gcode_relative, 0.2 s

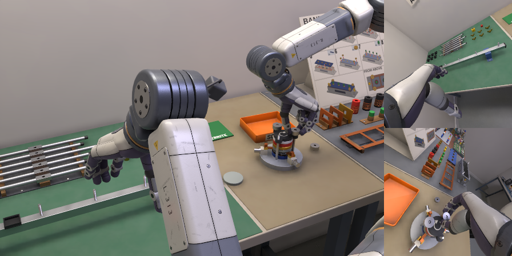R 484 -107 94, 0 1 -100, -53 -85 -1, 16, tips 17 30 124, 24 61 125, 6 62 125, -10 42 56, -22 41 51. L 438 446 241, 0 0 -100, -100 0 0, 96, tips 15 12 123, 21 -106 124, 4 -106 125, -13 -107 122, -28 -104 102. Base. Camera -8 771 665, 61 -62 -50, -72 -70 -1

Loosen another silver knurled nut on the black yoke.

T1 G91 G1 X1.0 Y-0.4 Z0.2 A0.1 B0.2 C22.4 S1.3
